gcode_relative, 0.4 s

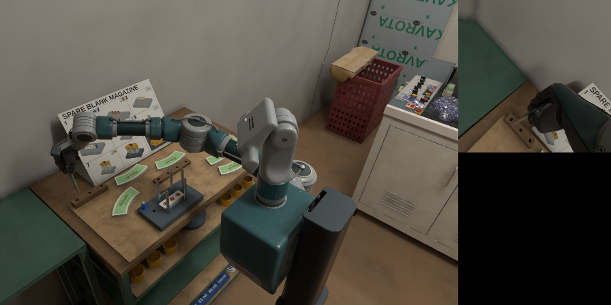R 706 177 178, 0 0 -100, 97 24 0, 0, tips 15 39 124, 24 56 126, 6 51 125, -10 40 60, -21 40 55. Base. Camera -206 537 936, 47 -64 -61, -78 -62 5

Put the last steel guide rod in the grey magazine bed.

G91 G1 X-76.6 Y-44.6 Z19.7
M100 (ring) -0.9 0.9 -0.9
M100 (little) -0.6 1.1 -2.1
